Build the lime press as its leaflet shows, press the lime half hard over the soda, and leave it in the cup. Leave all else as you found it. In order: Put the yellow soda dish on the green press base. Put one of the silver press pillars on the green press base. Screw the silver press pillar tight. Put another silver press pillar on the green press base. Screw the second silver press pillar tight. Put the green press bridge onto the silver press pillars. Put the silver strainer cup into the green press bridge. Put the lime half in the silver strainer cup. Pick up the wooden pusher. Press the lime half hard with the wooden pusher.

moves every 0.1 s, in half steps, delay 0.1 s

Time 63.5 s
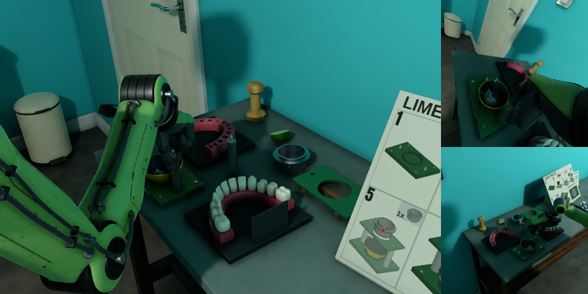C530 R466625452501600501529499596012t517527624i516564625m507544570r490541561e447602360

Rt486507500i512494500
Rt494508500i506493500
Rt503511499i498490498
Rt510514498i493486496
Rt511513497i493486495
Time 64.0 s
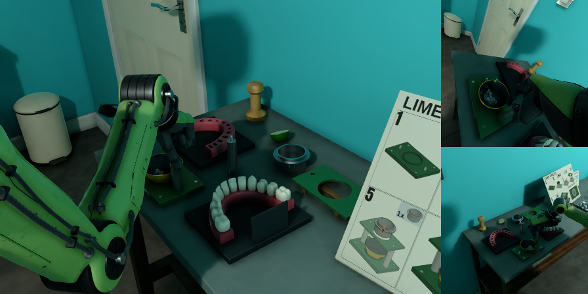C530 R466625452501600501529499596000t503535624i529557625m507544570r490541561e447602360

Rt513509499i495489497
Rt513509498i495490496
Ri494489495
Rt513511496
Ri495488494
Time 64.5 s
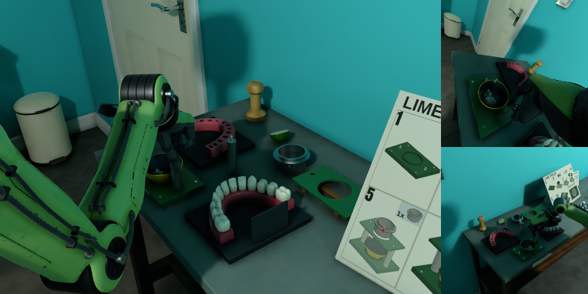C530 R466625452501600501529499596001t507534625i525557626m507544570r490541561e448602360

Rt513514495i495487494
hold
Ri497486494
Rt509517494
Rt505498499i498503500
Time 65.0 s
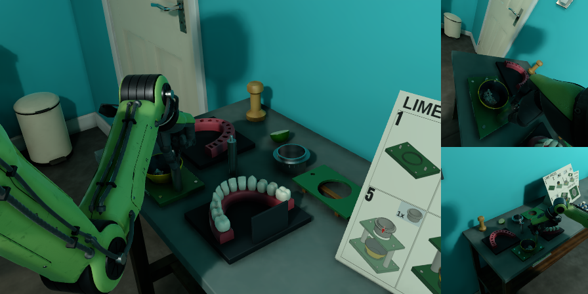C530 R466625452501600501529499596006t513531625i518559625m507544570r490541561e448602360

Rt504495499i499506500
Rt501496500i500505500
Rt494498500i505503500
Rt488502500i511498500
Rt486506500i513494500
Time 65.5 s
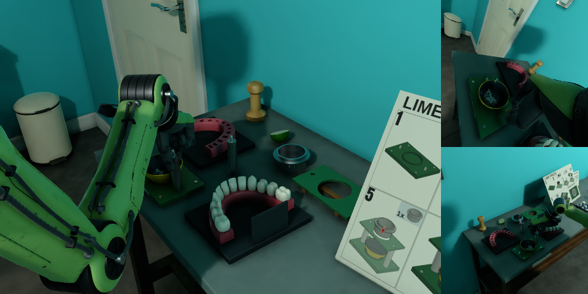C530 R466625452501600501529499596013t515526624i517565625m507544570r490541561e447602360

Rt491508500i509493500
Rt499510500i501491499
Rt508513499i495487497
Rt511514497i492485495
Rt513509498i494489496
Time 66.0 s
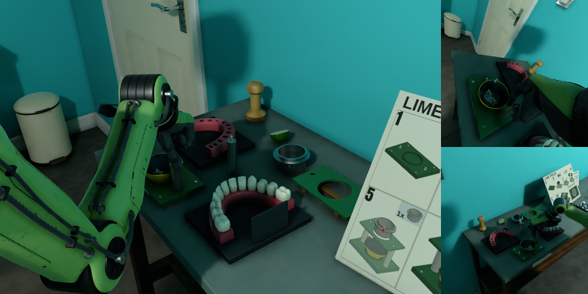C530 R466625452501600501529499596000t504536624i528555625m507544570r490541561e447602360

hold
Rt513509498i495489495
Rt512511497i494489495
Rt513512496i494489494
Rt512513495i494488494
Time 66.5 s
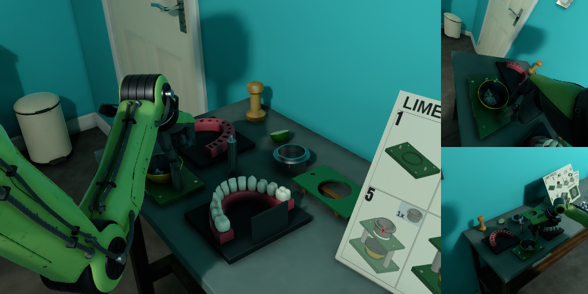C530 R466625452501600501529499596002t507534625i525557626m507544570r490541561e448602360

Rt512515495
Rt511516494i497486494
hold
Rt504499500i497502500
Rt503496500i498505500
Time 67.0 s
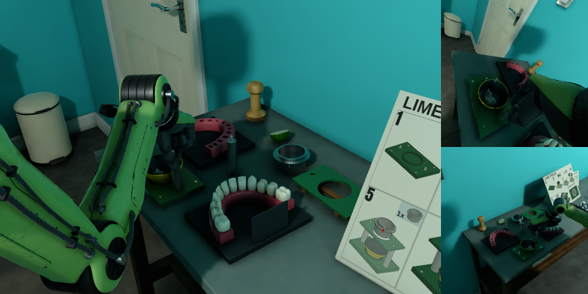C530 R466625452501600501529499596006t515531624i517560625m507544570r490541561e448602360

Rt502496500i499505500
Rt497497500i503503500
Rt490501500i509500500
Rt486505500i513496500
Rt488507500i512494500
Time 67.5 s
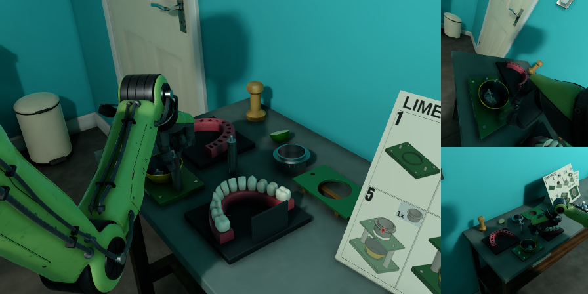C530 R466625452501600501529499596013t513527625i519564625m507544570r490541561e447602360

Rt496508499i505492499
Rt505511499i497489498
Rt511514497i492485495
Rt513509499
Ri494490496
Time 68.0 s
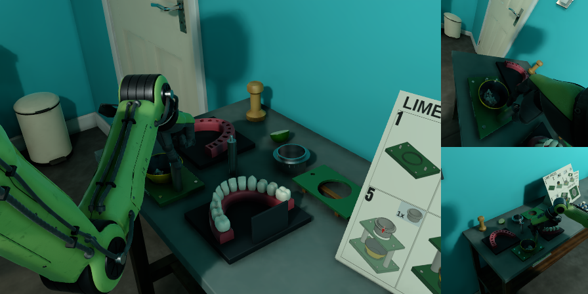C530 R466625452501600501529499596000t504536624i528555625m507544570r490541561e448602360

Rt512509498
Rt512511497i494489495
Rt512512496
Rt512513495i495488494
Rt512515494i496487494
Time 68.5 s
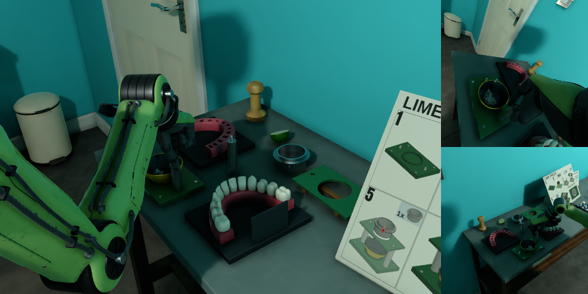C530 R466625452501600501529499596003t508533625i523558626m507544570r490541561e448602360

Ri496486494
hold
Rt507499500i496502500
Rt507497500i498504500
Rt507495500i499506500
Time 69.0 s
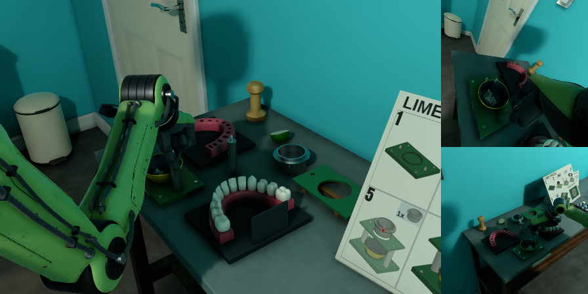C530 R466625452501600501529499596006t511531624i517559625m507544570r490541561e447602360

Rt501497500i501504500
Rt493499500i507502500
Rt487503500i511497500
Rt487507500i513494500
Rt492508500i508493500
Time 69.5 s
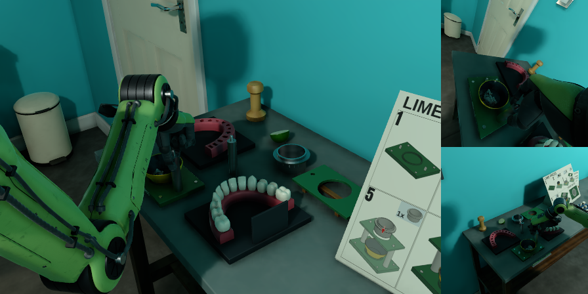C530 R466625452501600501529499596012t510527624i522564625m507544570r490541561e447602360

Rt501510499i500490498
Rt509513498i494486496
Rt511514497i492485495
Rt513509499i494490497
Rt512509498i494490496
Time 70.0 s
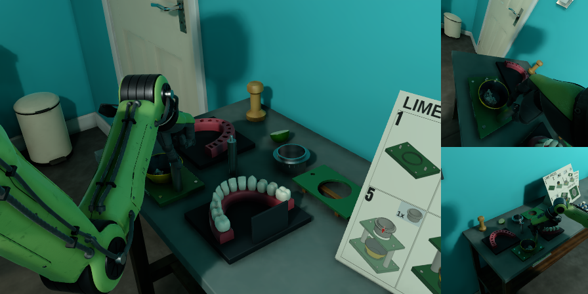C530 R466625452501600501529499596000t505536624i528555625m507544570r490541561e448602360

Rt513509497i494490495
Rt513510497
Rt514511496i494489494
Rt515512496
Rt515513496i495488495
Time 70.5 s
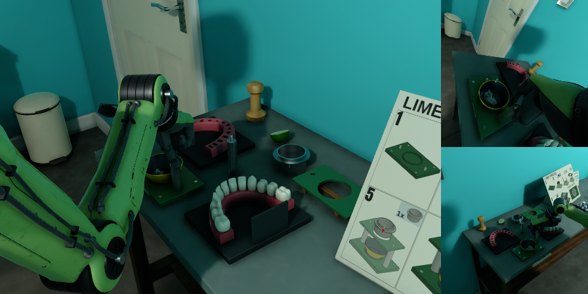C530 R465625452501600501529499596001t505534623i523556625m507544570r490541561e447602360

Rt516514496
hold
Rt509496500i498503500
Rt508493500i499506500
R496500500i500506500
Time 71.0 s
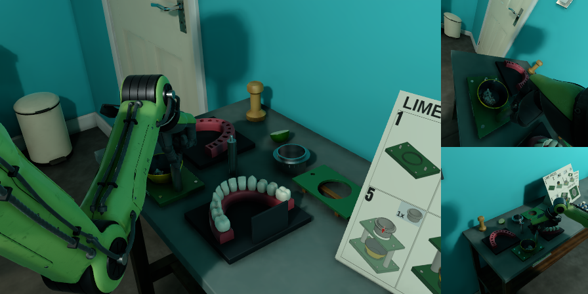C530 R467625452501600501529499596004t509533623i516559625m507544570r490541561e448602360

Rt499497500i505504500
Rt490501500i510500500
R502500499t486505500i513495500
Rt489508500i510493500
Rt497509500i503491499
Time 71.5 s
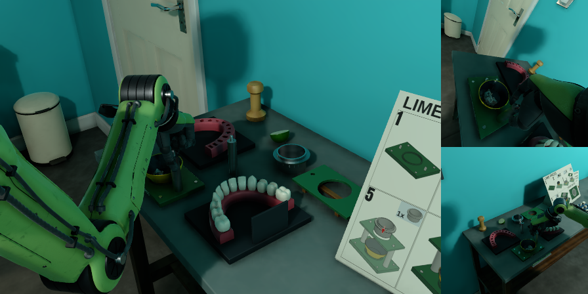C530 R466625452501600501529499596011t507528624i525563625m507544570r490541561e447602360

Rt506512499i496488497
Rt511514498i492485495
Rt513509499i494489497
Ri494490496
Rt513509498
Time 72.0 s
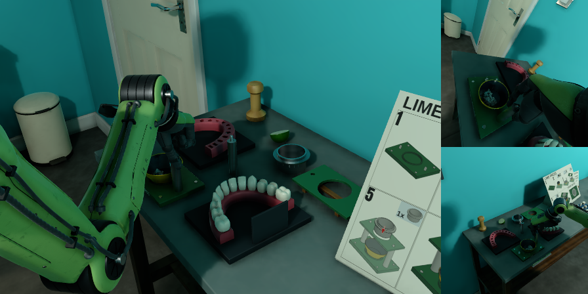C530 R466625452501600501529499596000t505536624i527555625m507544570r490541561e447602360

Rt513510497i494489495
Rt514511496i494489494
hold
Rt515512496i495488495
Rt516513496
Ri497487495
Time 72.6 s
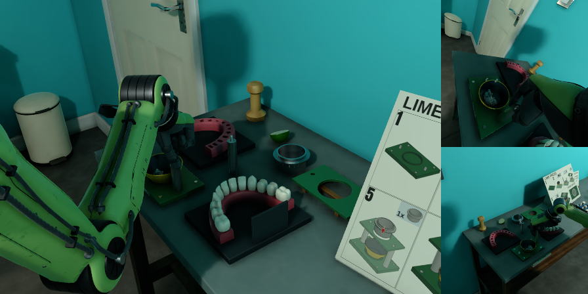C530 R466626452501600501529499596001t505535623i521558625m507544570r490541561e447602360

Rt511511496i499487495
Rt510503499i499495498
R494498501t509493501i499504500
Rt510492501i499507500
hold
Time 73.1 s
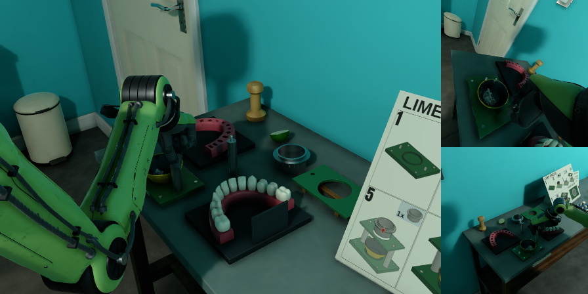C530 R466626452501600501529499596005t510532623i516560625m507544570r490541561e448602360

R500498500t502498500i500503500
hold
Ri501500500
R502500499i500501500m500500501
Rt498501500i499501500m500500502r500499503
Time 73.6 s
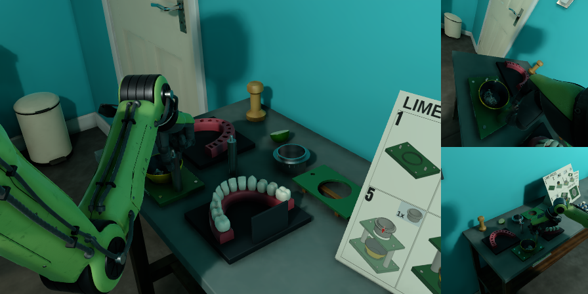C530 R466625452501600501529499596013t517526624i516565625m507544570r490541561e447602360

Rr500499505
Rt499499500i499503500m500500502
Rm499500502
hold
R500502500m500500502
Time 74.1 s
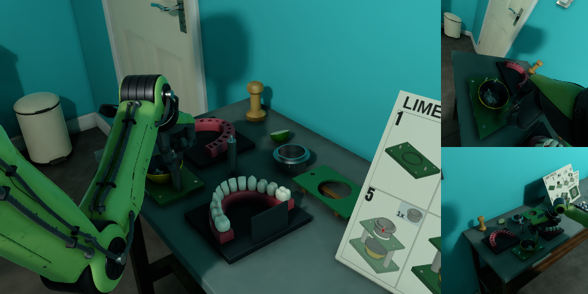C530 R466625452501600501529499596015t515526624i515568625m506544573r490540566e448602360

Rm500499501
Rm500499501
R500502500
hold
hold
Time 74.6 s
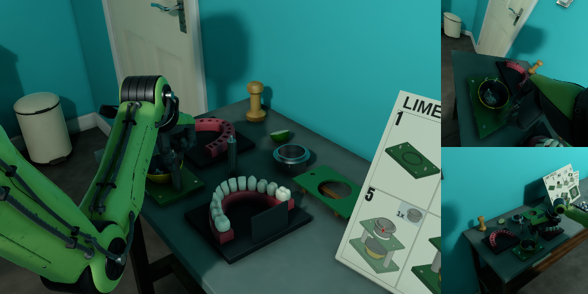C530 R466626452501600501529499596015t515526624i515569625m506543574r490540566e448602360

hold
R498502501
hold
R499502498
hold
R500502500
hold
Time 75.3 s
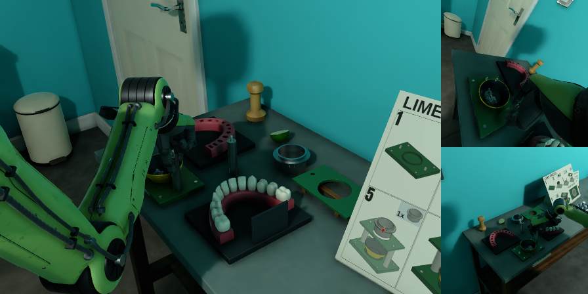C530 R466626452501600501529499596015t515526624i515569625m506543574r490540566e447603360

hold
hold
R500498500
R500496500
R500496500
R500496500
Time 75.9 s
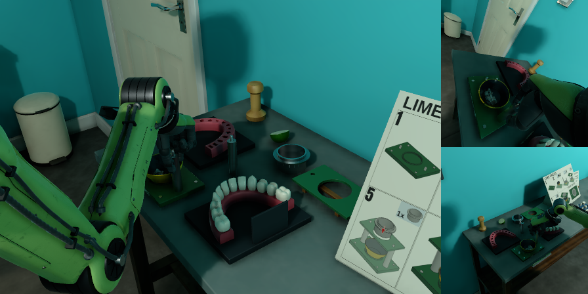C530 R466626452501600501529499596015t515526624i515569625m506543574r490540566e447603360

R500496500
R500496500
hold
hold
hold
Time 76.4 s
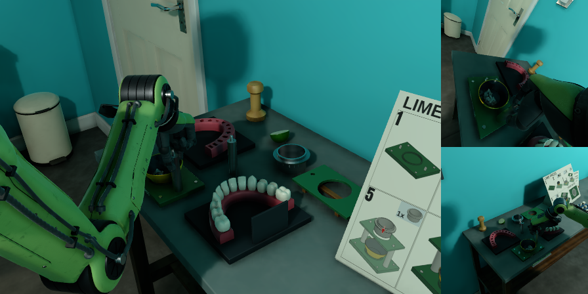C530 R466625452501600501529499596015t515526624i515569625m506543574r490540566e448602360

Rt500503500i500496500
hold
Rt500503500i500496500
Rt500503500i500496500
Rt500498500i500496500
Ri501496500
Ri501496500
